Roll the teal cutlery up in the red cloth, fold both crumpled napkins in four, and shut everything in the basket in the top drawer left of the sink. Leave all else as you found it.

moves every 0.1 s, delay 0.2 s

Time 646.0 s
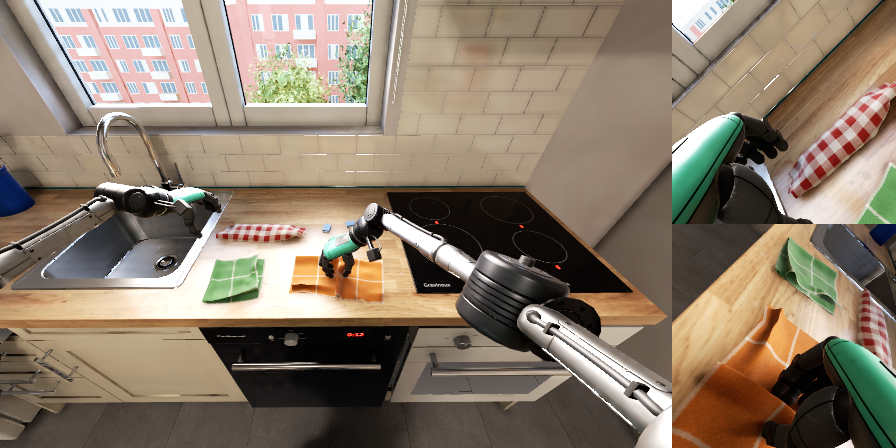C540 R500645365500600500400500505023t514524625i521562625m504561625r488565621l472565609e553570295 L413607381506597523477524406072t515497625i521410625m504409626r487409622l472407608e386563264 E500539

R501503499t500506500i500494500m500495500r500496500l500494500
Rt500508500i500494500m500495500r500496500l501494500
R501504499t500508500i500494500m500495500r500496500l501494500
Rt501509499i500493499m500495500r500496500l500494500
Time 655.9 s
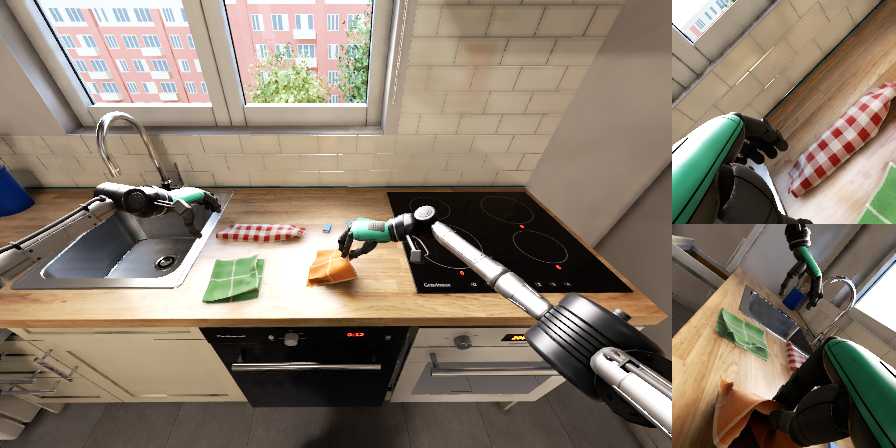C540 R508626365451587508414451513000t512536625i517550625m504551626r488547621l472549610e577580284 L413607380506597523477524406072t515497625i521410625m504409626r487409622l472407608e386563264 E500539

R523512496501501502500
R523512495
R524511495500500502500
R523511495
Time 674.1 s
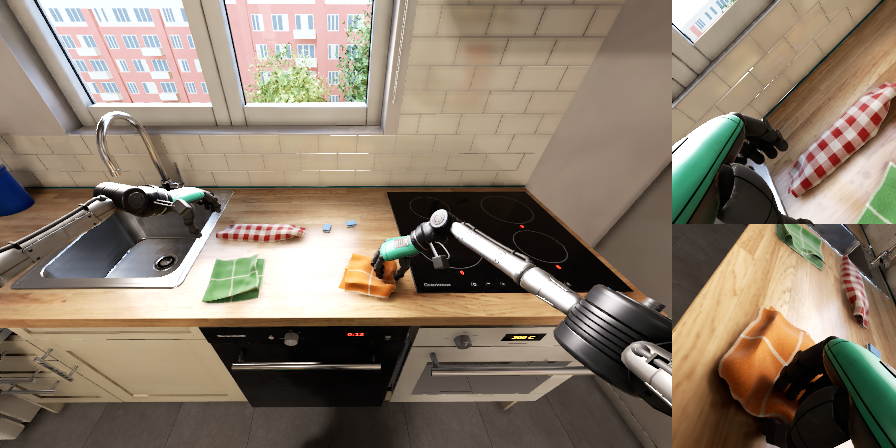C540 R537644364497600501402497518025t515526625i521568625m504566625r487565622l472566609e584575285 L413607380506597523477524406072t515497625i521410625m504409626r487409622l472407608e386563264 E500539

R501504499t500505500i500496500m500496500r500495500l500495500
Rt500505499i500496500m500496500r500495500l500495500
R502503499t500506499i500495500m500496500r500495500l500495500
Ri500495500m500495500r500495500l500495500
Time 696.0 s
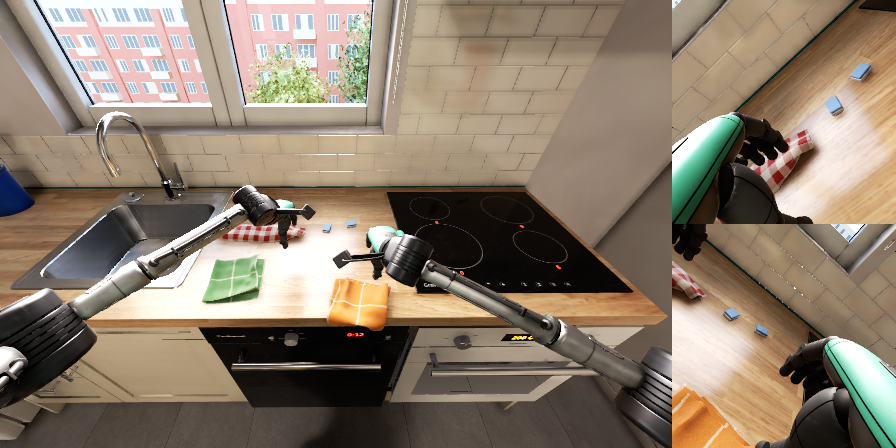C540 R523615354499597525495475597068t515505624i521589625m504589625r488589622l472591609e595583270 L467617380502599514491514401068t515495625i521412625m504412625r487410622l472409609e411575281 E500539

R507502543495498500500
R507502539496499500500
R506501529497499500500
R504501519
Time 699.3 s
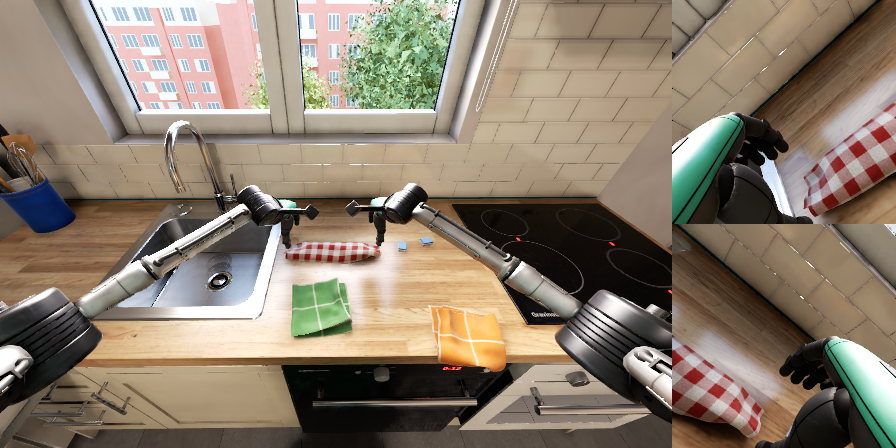C540 R527617380499599514492486599068t515505624i521589625m504589625r488589622l472591609e585577283 L469617380502599514490514401068t515495625i521412625m504412625r487410622l472409609e412575282 E500539

R499503502499500500500t500499500r500501500 L500503502499500500500t500502500i500498500m500498500r500499500l500499499
R499508505498500500500t500496500i500504500m500504500r500504500l500503499 L499507504498500500500t500508500i500493500m500492500r500493500l500494498
R499514509497500499500 L500513508497500500500i500493500
R500519512495501499500l500503499 L500518511495500501500
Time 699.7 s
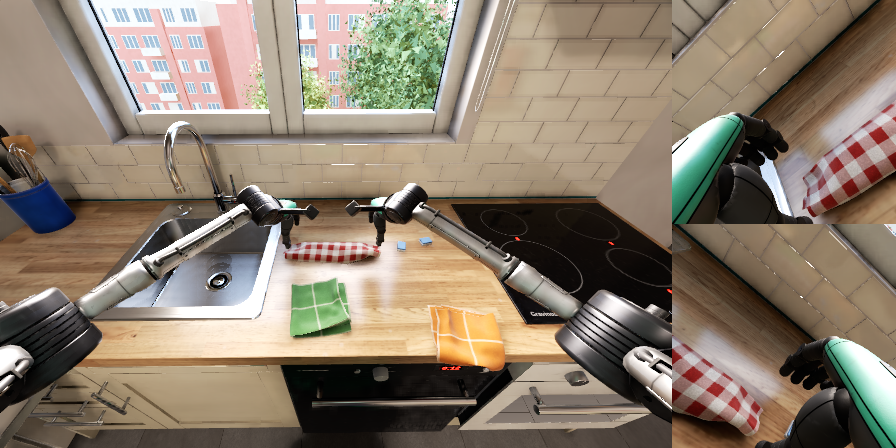C540 R527617381498599513492487599068t515505624i521589625m504589625r488589622l472591609e584577284 L468617380502599513490513401069t515495625i521411625m504411625r487410622l472409609e412575282 E500539

R500524514494501500500 L501522513494499501500
R500525515494501500500 L501523513494499501500
R500525512496501499500 L500524510496500501500
R499523508498500499500 L500522507497500501500
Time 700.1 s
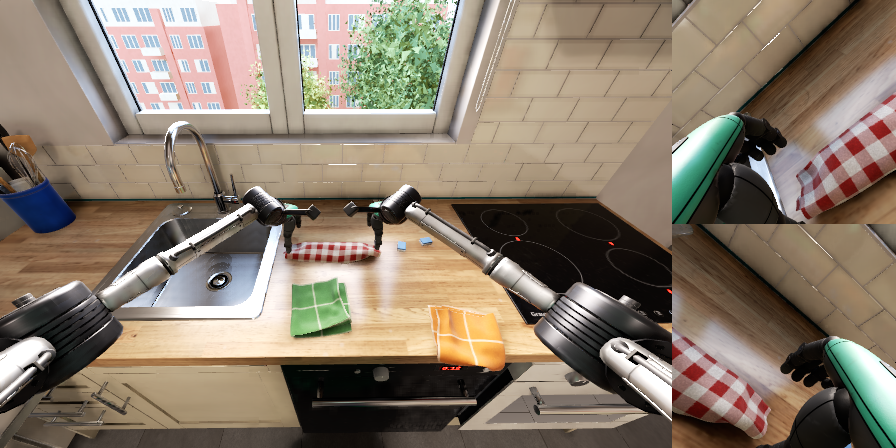C540 R527625385499600507493493600076t515501624i521592626m504592625r488593622l472594607e578576287 L468624384501600507491507401083t515503625i521404625m504404625r487404622l472405607e418575285 E500539

R500522504499500500500 L500522504
R500521501 L500521501
R500521500 L499520500
R500519500 L500518500
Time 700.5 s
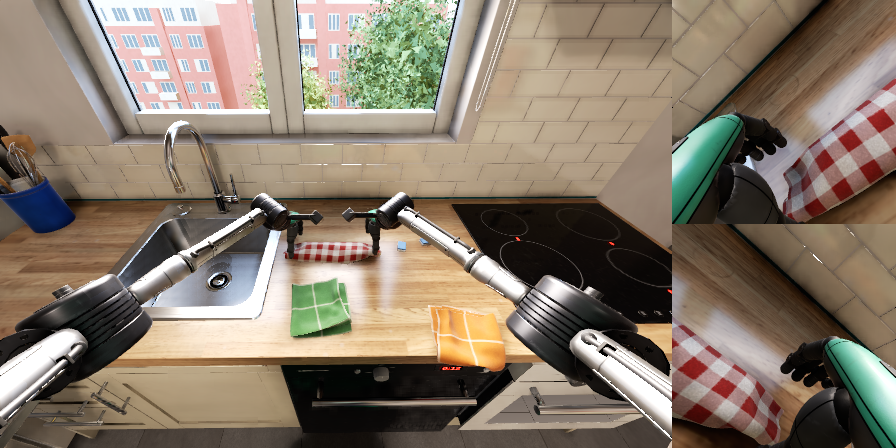C540 R527635388500600502493498600076t515501624i521592626m504593625r488593622l472594607e571576289 L469634387500600501491501400084t515503625i521404625m504404625r487404622l472405607e426575288 E500539

R500514500 L500514500
R500509500 L500510499
R499504500
R500501499
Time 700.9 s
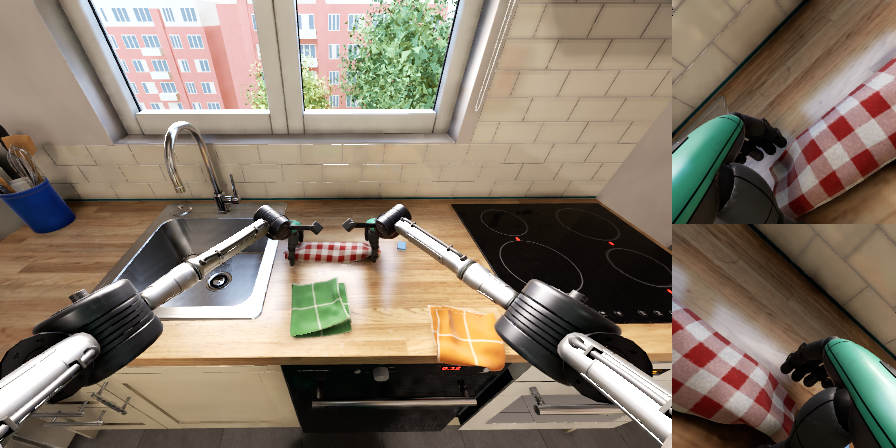C540 R527642388500600502493498600076t515501624i521592626m504593625r488593622l472594607e567578289 L468641387500600501491501400084t515503625i521404625m504404625r487404622l472405607e428577287 E500539

hold
L500500500
L500500500
Rt500504500i500498500m500497500r500498500l500498501 Lt500498500i500502500m500502500r500502500l500503501
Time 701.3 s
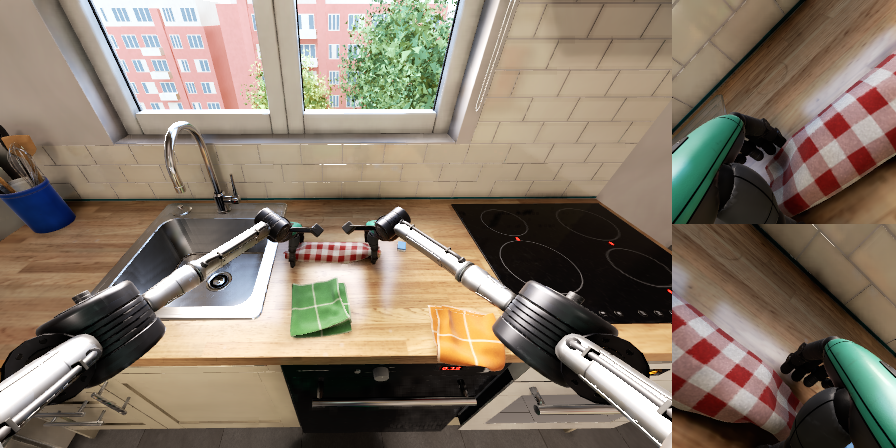C540 R527644388500600502493498600076t515501624i521592626m504593625r488593622l472594607e567579289 L469642387500600502491502400084t515503625i521404625m504404625r487404622l472405607e429578287 E500539

Rt500506500i500496500m500495500r500496500l500496502 Lt500496500i500505500m500505500r500504500l500505502
Rt500506500i500496500m500495500r500496500l500496502 Ll500506502
Rt500506500i500495500m500495500r500495500l500496501 Lt500497500i500505500m500505500r500504500l500505501
Rt500505500i500495500m500495500r500495500l500494501 Lt500497500i500505500m500505500r500504500l500504500
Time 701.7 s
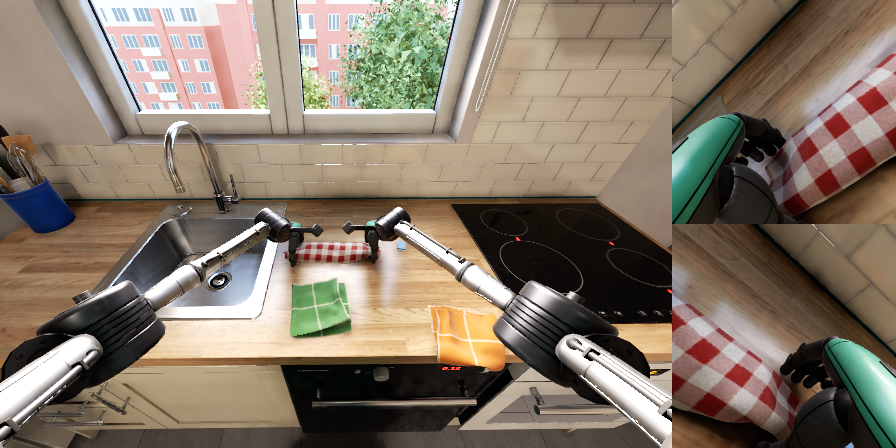C540 R527644388500600502493498600069t515506624i521590625m504589625r488590622l472592608e567579289 L469642387500600502491502400077t515500625i521408625m504407625r487406622l473410609e429578287 E500539

Rt500505500i500496500m500495500r500495500l500497500 Lt500497500i500505500m500505500r500504500l500504500
Rt500505500i500495500m500495500r500495500l500500499 Lt500497500i500505500m500505500r500504500l500503500
Rt500504500i500495500m500495500r500495500l499503498 Lt500497500i500505500m500505500r500505500l500504500
Rt500504500i500495500m500495500r500495500l499504498 Lt500497500i500505500m500505500r500505500l500504500
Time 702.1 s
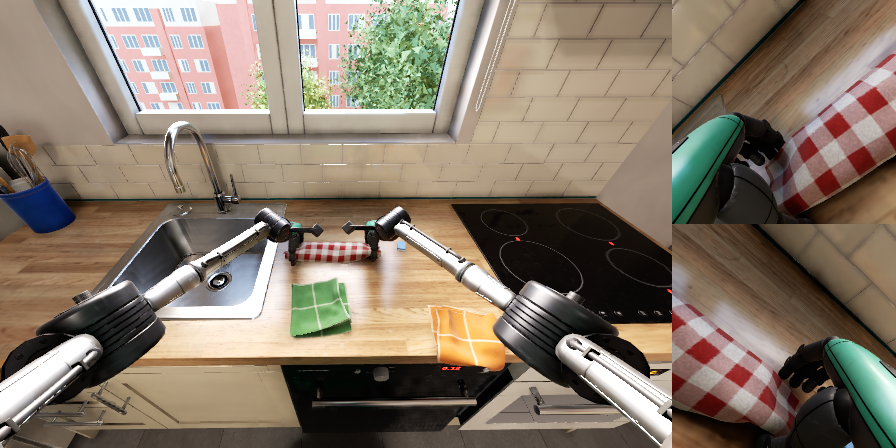C540 R527644388500600502493498600057t515512624i521584625m504583625r488584622l473582611e567579289 L469642387500600502491502400068t515496625i521414625m504413625r487411622l473416609e429578287 E500539

Rt500504500i500495500m500495500r500495500l499504498 Lt500497500i500505500m500505500r500505500l500503500
Ri500495500m500495500r500495500l499506498 Lt500496500i500505500m500505500r500505500l500504500
Rt500504500i500495500m500495500r500495500l499508498 Li500505500m500505500r500505500
Ri500495500m500495500r500495500 Lt500496500i500505500m500505500r500505500l500504500
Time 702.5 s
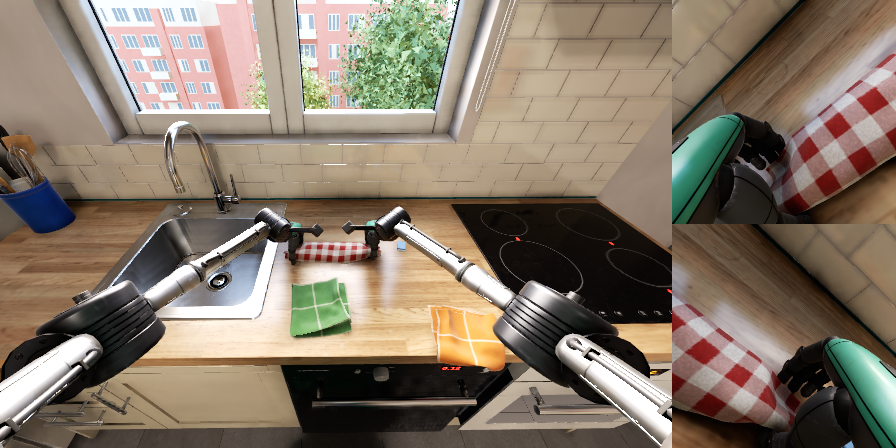C540 R527644388500600502493498600045t515517624i521578626m504577625r488578622l473583611e567579289 L469642387500600502491502400058t515493625i521420625m504419626r487417622l473420610e429578287 E500539

Rt500504500i500495500m500495500r500495500 Lt500496500i500505500m500505500r500505500l500503500
Rt500503500i500495500m500495500r500495500 Lt500496500i500505500m500505500r500505500l500504500
Rt500503500i500494500m500495500r500495500 Lt500495500i500505500m500505500r500506500l500504500
Rt500503500i500494500m500495500r500495500 Lt500495500i500505500m500505500r500506500l500504500
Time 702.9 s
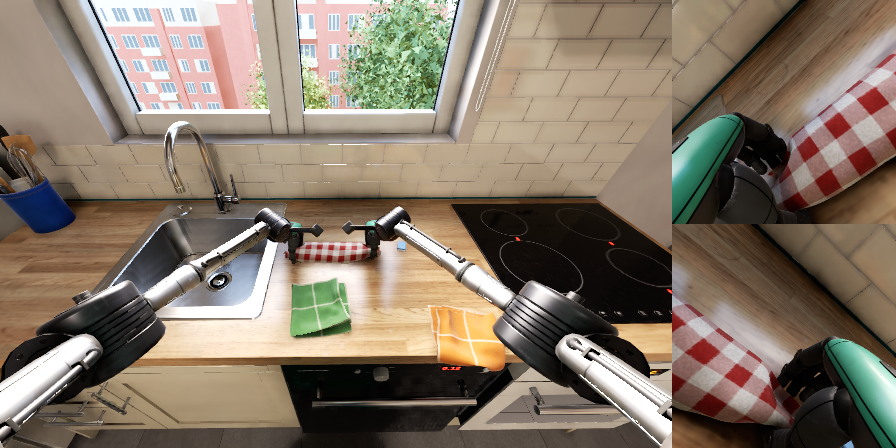C540 R527644388500600502493498600035t515520624i521571626m504570626r488572622l472590609e567579289 L469642387500600502491502400047t515488625i521426625m504426626r487423622l473425610e429578287 E500539

Rt500503500i500494500m500494500r500495500 Lt500494500i500505500m499505500r500506500l500504500
Rt500503500i500494500m500494500r500495500 Lt500494500i500506500m499505500r500506500l500505500
Rt500503500i500494500m500494500r500495500 Lt500494500i500506500m500506500r500506500l500505500
Rt500504500i500494500m500494500r500495500 Lt500494500i500506500m500506500r500506500l500506500
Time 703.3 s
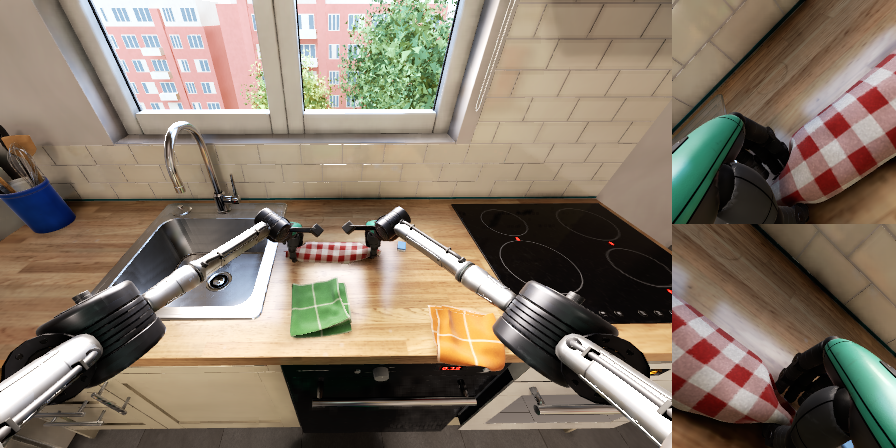C540 R527644388500600502493498600025t515524624i521564626m504564626r488565622l472590609e567579289 L469642387500600502491502400035t515482625i521432626m504432626r487431622l472430610e429578287 E500539

Rt500504500i500494500m500494500r500494500 Lt500494500i500506500m500506500r500506500l500506500
Rt500504500i500494500m500494500r500494500 Lt500493500i500506500m500506500r500506500l500506500
Rt500504500i500493500m500494500r500494500 Lt500493500i500507500m500506500r500506500l500506500
Rt500504500i500493499m500494499r500494500 Lt500493499i500507499m500506499r500506500l500506500
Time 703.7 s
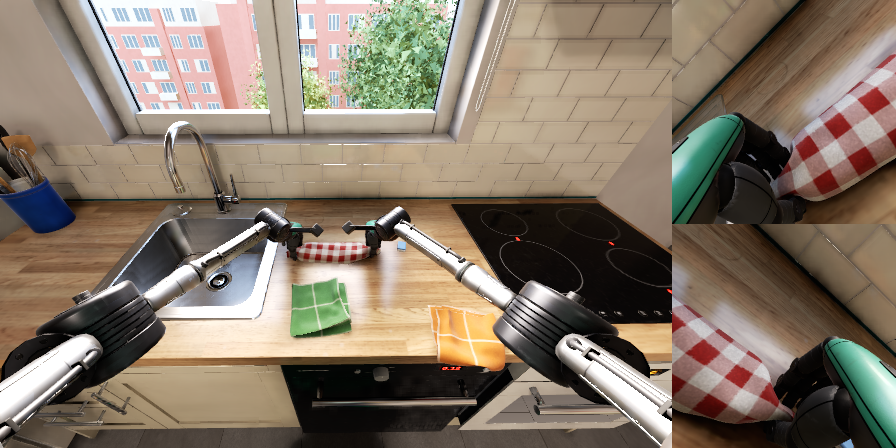C540 R527644388500600502493498600013t515528624i521557626m504556626r488559622l472590609e567578289 L469642387500600502491502400021t515475625i521439626m504439626r487439622l472438610e429578287 E500539

Rt500504500i500492498m500494499r500494500 Lt500493499i500508499m500506499r500506500l500506500
Rt499504500m500495500r500494500 Lt499493499i500507499m500506499r500506500l500506500
Rt499505500r500495499 Li500506499m500505500r500506499l501506500
Rt500506500 Lt500494500i500507498m500505500r500506499l501505499
